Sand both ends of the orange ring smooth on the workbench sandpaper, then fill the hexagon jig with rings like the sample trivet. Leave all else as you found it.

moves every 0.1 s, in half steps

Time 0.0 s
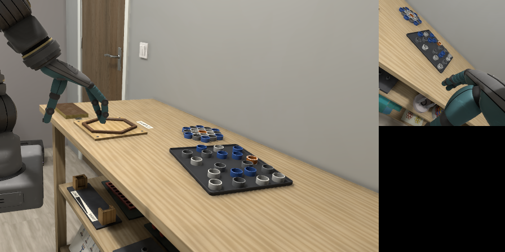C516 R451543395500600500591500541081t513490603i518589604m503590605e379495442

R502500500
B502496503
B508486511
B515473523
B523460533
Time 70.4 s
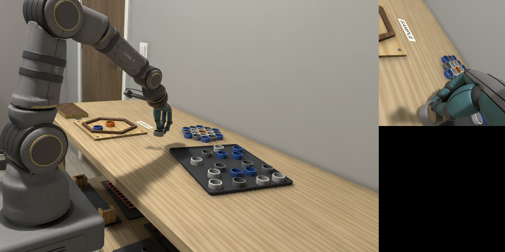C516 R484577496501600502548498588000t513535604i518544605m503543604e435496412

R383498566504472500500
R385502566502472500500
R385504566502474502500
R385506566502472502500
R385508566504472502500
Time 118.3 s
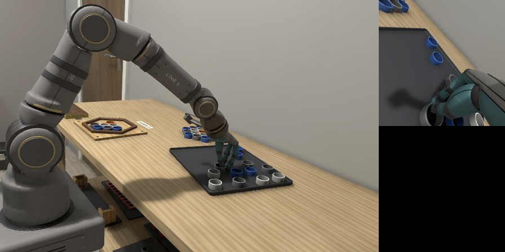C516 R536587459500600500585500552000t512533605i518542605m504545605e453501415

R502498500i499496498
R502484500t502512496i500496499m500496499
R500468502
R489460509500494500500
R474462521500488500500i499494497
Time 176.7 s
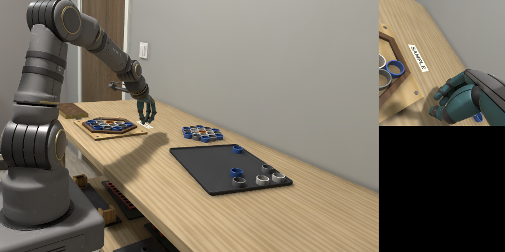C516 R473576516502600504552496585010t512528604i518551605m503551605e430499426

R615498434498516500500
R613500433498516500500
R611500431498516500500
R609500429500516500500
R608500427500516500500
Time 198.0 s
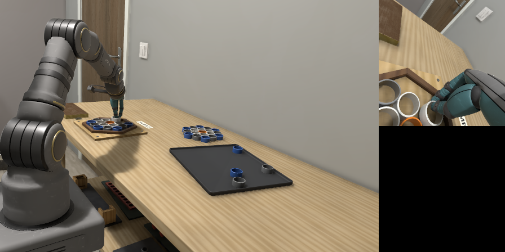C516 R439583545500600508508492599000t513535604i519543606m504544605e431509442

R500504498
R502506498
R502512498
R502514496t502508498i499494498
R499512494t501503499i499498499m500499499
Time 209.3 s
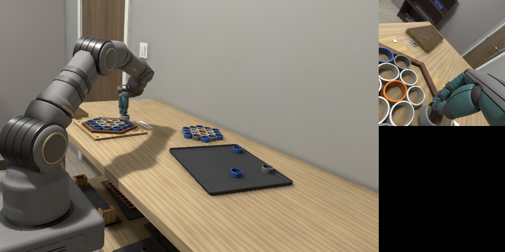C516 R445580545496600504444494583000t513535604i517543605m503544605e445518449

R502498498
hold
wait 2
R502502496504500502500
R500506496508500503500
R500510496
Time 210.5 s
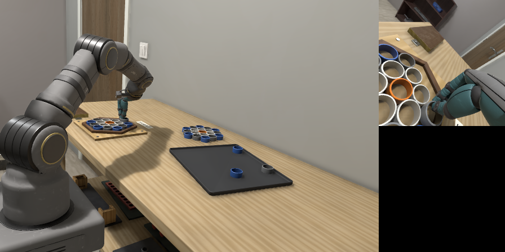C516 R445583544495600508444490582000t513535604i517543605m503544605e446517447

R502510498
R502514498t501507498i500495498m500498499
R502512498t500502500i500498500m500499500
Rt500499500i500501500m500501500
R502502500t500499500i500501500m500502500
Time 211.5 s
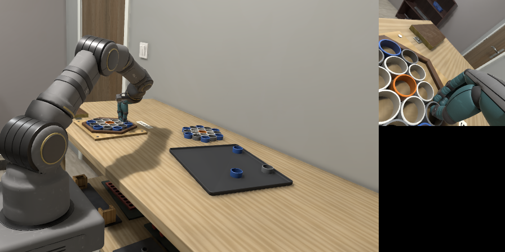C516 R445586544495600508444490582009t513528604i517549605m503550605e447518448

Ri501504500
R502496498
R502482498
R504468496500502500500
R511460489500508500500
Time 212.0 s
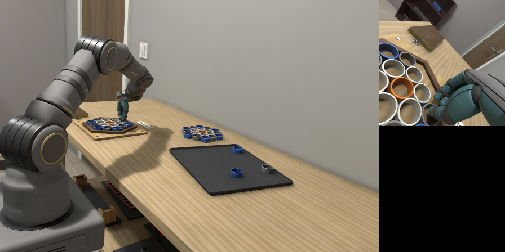C516 R445583544495600508445490583012t513527604i518551605m503551605e446517447

R524462477500516500500
R547470456498528500500
R567480438498538500500
R587486419496542500500
R598492410496544500500
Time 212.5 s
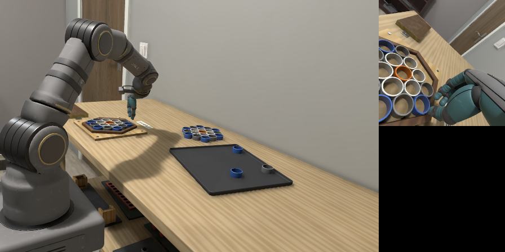C516 R458577532497600508466491594012t513527604i518551605m503551605e445508437

R604492406496544502500
R606494405496544500500
R606496405496544500500
R604498406496544500500
R604498404496544500500
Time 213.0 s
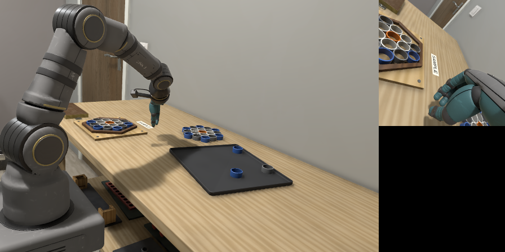C516 R480577512498600507499493600012t513527604i518551605m503551605e444501424

R604498406496544500500
R606500405496544500500
R606502405496546500500
R606504405496546500500
R604504406498544500500
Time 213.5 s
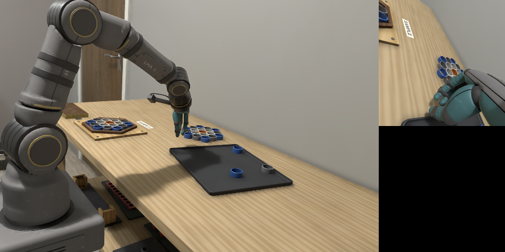C516 R503577491499600505533496594012t513527604i518551605m503551605e444499417

R604506406498544500500
R606508405496544500500e512502501
R604508406496544500500
R604510408496544500500
R604512406496544500500
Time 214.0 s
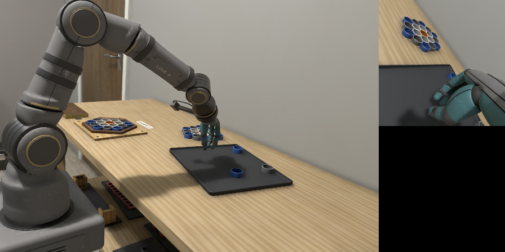C516 R526579470500600503562498578012t513527604i518551605m503551605e447499417

R604512406496544500500
R595512413496544498500
R584512424496544498500
R566510442498538498500
R546508461498530500500
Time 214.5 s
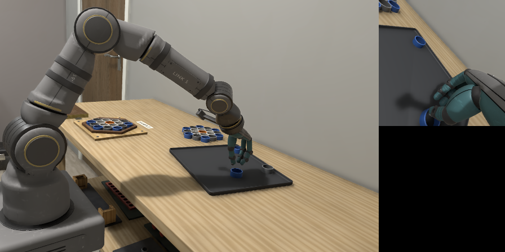C516 R545581454500600501583500555012t513527604i518551605m503551605e454503419

R526506479498518500500
hold
R504500498
hold
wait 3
R498500502
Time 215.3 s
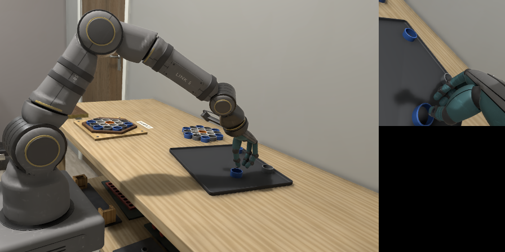C516 R547582452500600500586500550012t513527604i518551605m503551605e456504421

hold
hold
hold
R500506500
R500514502
R500520502
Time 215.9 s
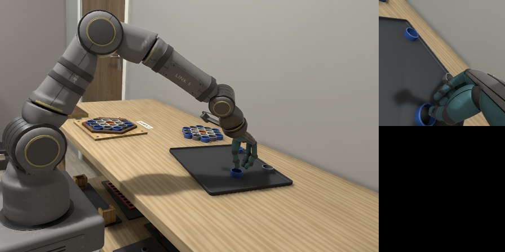C516 R547583452500600500586500550012t513527604i518551605m503551605e456504421

R502520500t500503500i500497500m500497500
R502518500t500505500i500495500m500495500
R502514498t500505500i500494500m500495500
R500508500t500505500i500494500m500495500
Rt500505500i500494500m500495500
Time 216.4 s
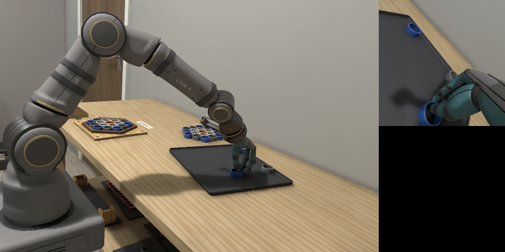C516 R547587452500600500586500550000t513532605i518545606m503545605e457505421

Rt500505500
R500496500t500502499m501499499
R500484500t500506497i499495497m501499498
R498468500t501509496i499493497m501498498
R489460509502494500500i499494497
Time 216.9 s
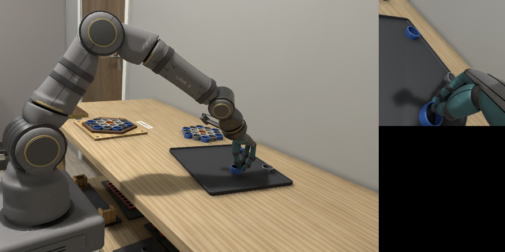C516 R547583452500600500586500551000t513534604i518543605m504544605e456504421

R476464519502486500500t501509497m500497499
R452472538502480500500
R432480554502476500500
R413486570502476500500
R402490580502476500500
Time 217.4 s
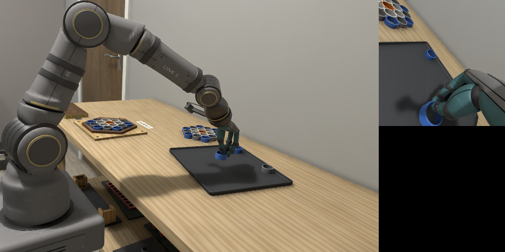C516 R534578462501600501578499563000t513534604i518543605m504543605e449500418

R397492584500476500500
R395492585500476500500
R395494585500476500500
R395494585502476500500
R395496585502476502500
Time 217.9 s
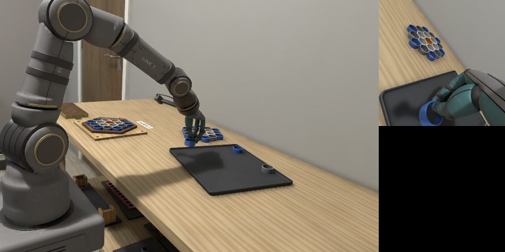C516 R510577481501600502565498576000t513534604i518543605m504543605e440497415

R395496585502474502500
R395496585502476502500
R395496587502476500500
R395498585502476500500
R395500585502476500500
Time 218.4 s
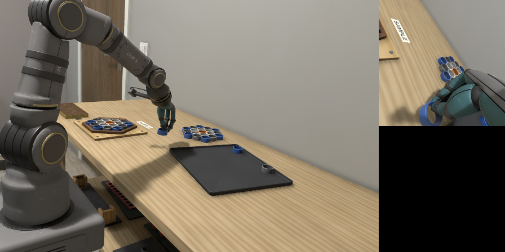C516 R487576500501600503550497587000t513534604i518543605m504543605e436497416

R395500585502476500500
R395500585502476500500
R395502585502476500500
R397502584502476502500
R395504585502476502500e481516548
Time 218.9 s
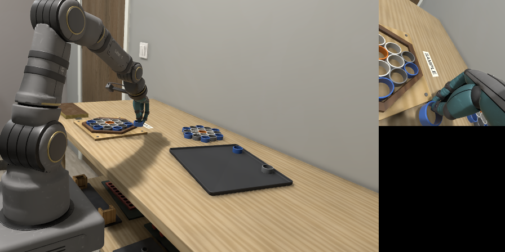C516 R464577519500600504533496594000t513534604i518543605m504543605e434498423

R397504584502474500500
R395504585502474500500
R397504584502476500500
R397506584502476500500
R397508582504476500500
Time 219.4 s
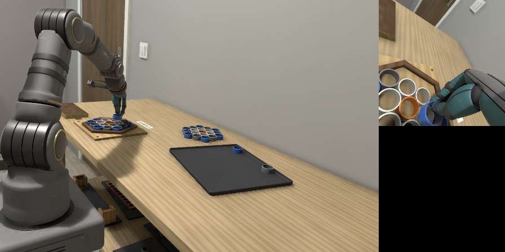C516 R440578538500600505515495599000t513534604i518543605m504543605e429504435

R406508575504476500500
R415508566502476502500
R437506551502480502500
R456506535502484502500
R478502519
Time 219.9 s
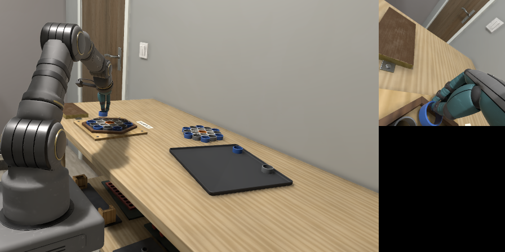C516 R425580550499600506499494600000t513534604i518543605m504543605e427511445

R493500507502496500500
hold
R502500500t502509497
hold
hold
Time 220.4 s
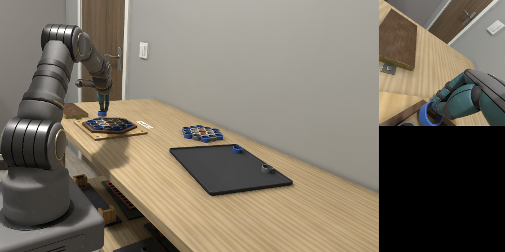C516 R424580551499600507498493600000t513535604i518543605m504543605e427512446

R502502498502500500500
R504508498
R504512498
R504514498
R504510496
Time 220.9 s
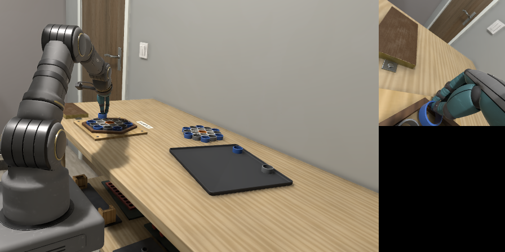C516 R424582550499600507498493600000t513535604i518543605m504543605e427512446

R503508494
R503506494
R502506496
R502508498
R502508500t501506498i500495499m500498500
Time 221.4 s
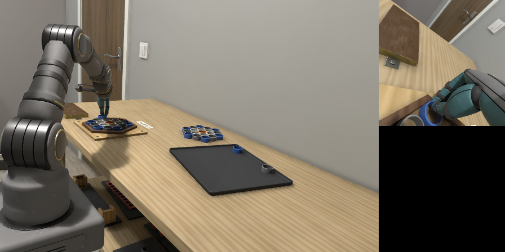C516 R425584550499600507498493600000t513535604i518543605m504544605e427512446

R502506500t500502500i500498500m500499500
R500504500t500499500i500500499m500500499
Rt500499500i500503500m500502499
Rt500499500m500503500
Rt500498500i500503500m500503500
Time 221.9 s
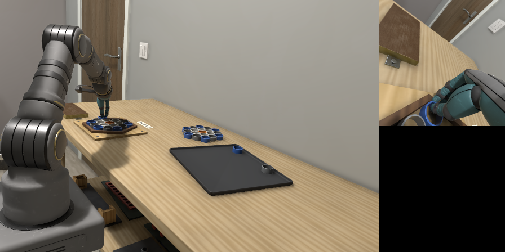C516 R424585550499600507498493600000t513532605i518545605m504546605e427512447

Rt500495500i500507500m500505501
Rt500495500i500508500m500505500
Ri500508500
Ri499506500m500504501
R502496498i500503500
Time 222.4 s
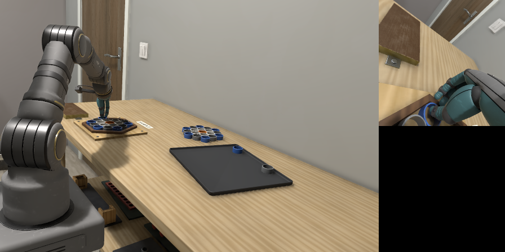C516 R424585550499600507498493600012t513528605i518554605m504550605e427513447

R502484498i500499500
R504468498i500497500m500502501
R515460492500508500500
R530462482500516500500m500499500
R555472468500522500500
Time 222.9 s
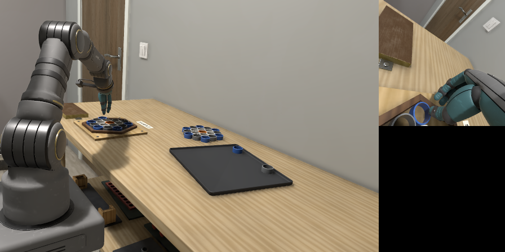C516 R427579548499600507504493600012t513527605i518551605m504552606e427510444

R577482453498524500500
R600488440498524500500
R611492435498526500500
R617494430498526500500
R619496430498526500500
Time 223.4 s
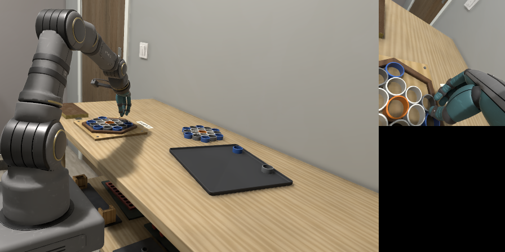C516 R449577535500600506523494597011t513527605i517551605m504551606e430504435

R621496428498524500500
R621496428498524500500
R621496428498526500500
R619498430498526502500
R619498430498526500500
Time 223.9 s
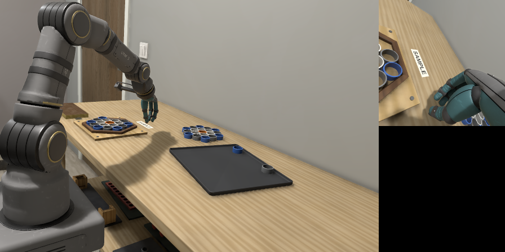C516 R475576520501600505541495591011t513527605i517551605m504551606e435500427

R619500430498524500500
R619500430498524500500
R619502430498526502500
R619504428498526502500
R619504428498526500500
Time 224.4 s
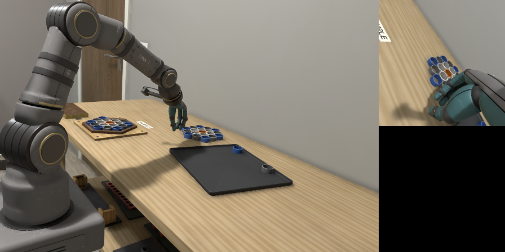C516 R501577504501600504558496582011t513527605i517551605m504551606e441500424

R621504430498524500500e527510507
R621504430498526500500
R619506430498526500500
R619506428498526500500
R619506430498524500500
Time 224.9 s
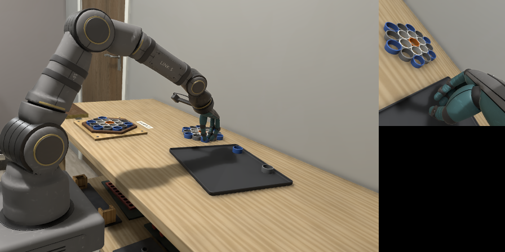C516 R527578489500600502572498569011t513527605i517551605m504551606e448503426

R619506430498524500500
R619508430498526500500
R619508428498526500500
R619510428500526500500
R617510430500526500500
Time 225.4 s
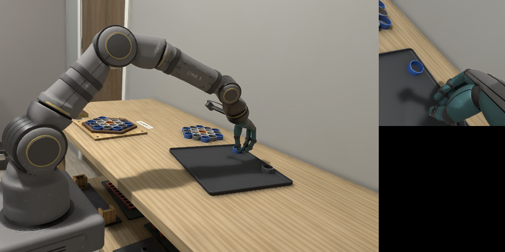C516 R553580474500600501584499554011t513527605i517551605m504551606e461511429

R607512435500526498500
R594512443498524498500
R572510458498520498500
R551506470498516500500
R528504485500510500500
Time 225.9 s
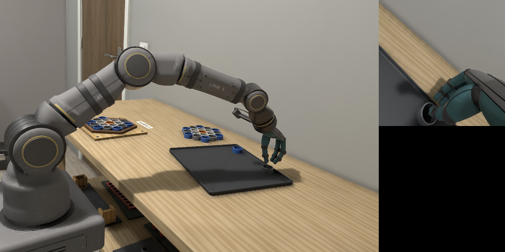C516 R570582463500600500592500540011t513527605i517551605m504551606e473521429

hold
R504500498
hold
hold
R498510500
R498518502
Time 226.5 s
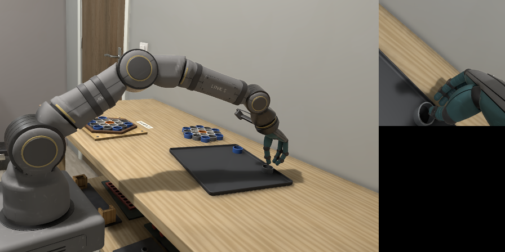C516 R571583463500600500592500539011t513527605i517551605m504551606e474523429

R498524502
R500520500t500503500i500499501m500497500
R498512498t500503499i500499500m500498499
Rt500507498i500496499m500497499
R496502498t500501500i500498500
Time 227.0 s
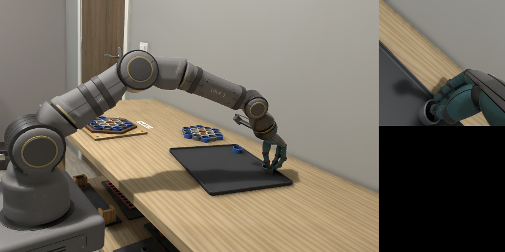C516 R571586463500600500592500539004t513532603i517549605m504549605e474523430

R496502498t500504499i500497499m500498499
Rt501506498i500495498m500497499
Rt500498501i500500501m500501501
Ri500502501
Rt499495502i500504501m500499501
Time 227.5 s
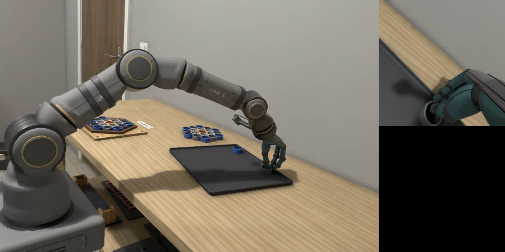C516 R570586463500600500592500539004t513531604i518548605m504548605e474522430

Rm500495500
hold
Rt500503500i500499500m500500499
Rt501508498i500495499m500500499
Rt500506499i500495500m500498500
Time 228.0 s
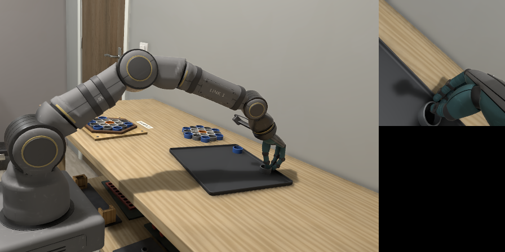C516 R570586463500600500592500539000t513534604i518547605m504545605e474523430

R500496500t500505500i500496500
R500484500t500498500i500499500m500499500
R498468500t500503499i500499499m500501499
R487460508500494500500t501508497i500496498m500500499
R474462515500486500500t501509496m500499499
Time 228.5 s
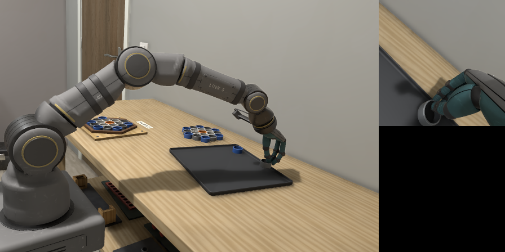C516 R569581463500600500591500541000t513536604i518546605m504544605e473521429

R449472532500478500500t501508497i500496498m500497499
R429480546502476500500i499495498
R408486559502476500500
R397490566502476500500
R391492571502476500500
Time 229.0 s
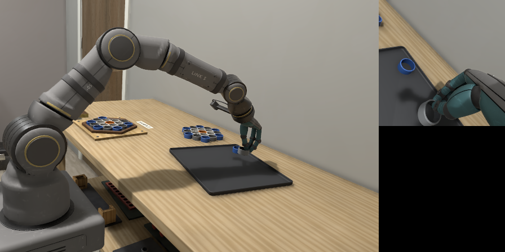C516 R552578475501600501583499556000t513536604i517545605m503543605e463512428

R391492571502476500500
R391494571500476500500
R391494571500476500500
R391496571500476500500
R391496571502476502500
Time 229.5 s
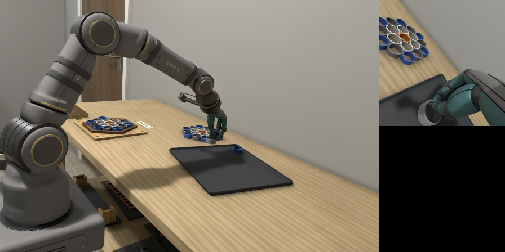C516 R528577490501600502571498570000t513536604i517545605m503543605e451504427

R391496571502476502500
R391496571502476500500
R391498571500476500500
R389498571500476500500
R391500571502476500500
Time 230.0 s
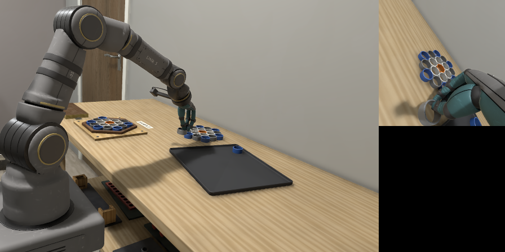C516 R503576506501600503557497582000t513536604i517545605m503543605e443502426

R391500569502476500500e469498514
R393500569502476500500
R391500571502476502500
R391502571502476502500
R391504571502476500500
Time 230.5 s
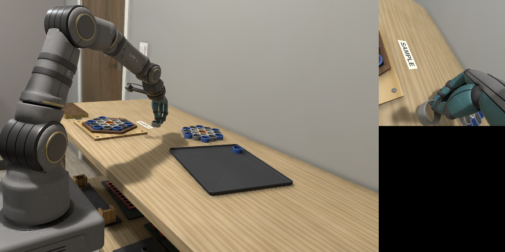C516 R479577522500600505541496591000t513536604i517545605m503543605e437502430

R391504571502476500500
R391504571502476500500
R391504571502476500500
R391506571502476500500
R391506571502476500500
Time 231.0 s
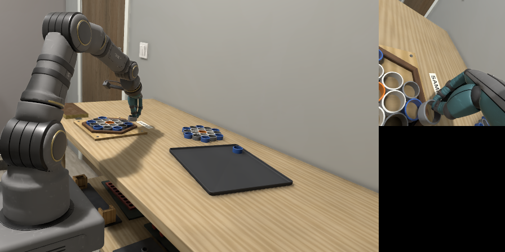C516 R455578538500600505524495597000t513536604i517545605m503543605e433505437

R393508569502476500500
R401508564502476500500t500507498i500496499
R414508556502476500500
R434506542502480502500
R455504529502484502500i500495498m500497498
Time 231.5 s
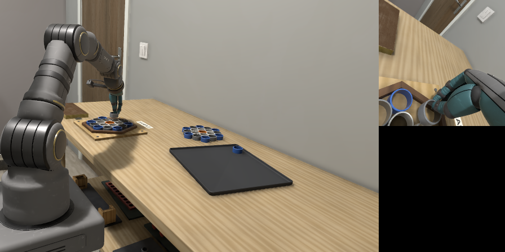C516 R435580550499600506507494600000t513536604i517546605m503544605e429512446

R478502515
R493500505500494500500
hold
hold
R502498500
R502500500
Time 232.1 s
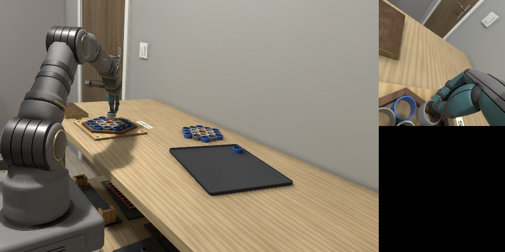C516 R433580552499600506504494600000t513536604i518545605m503543604e429513447

R504502498500502502500
R506506495
R507510495
R506512497
R502510496
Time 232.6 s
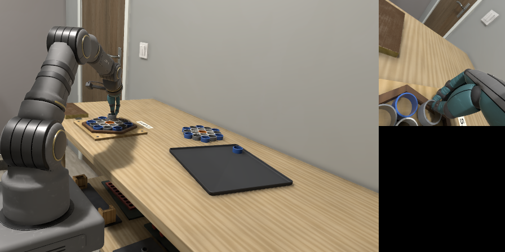C516 R434582551498600506504494600000t513536604i518545605m503543604e430513447

R499508492
R499506492
R502506496
R502508498
R500510500t500506498i500496499m500498499
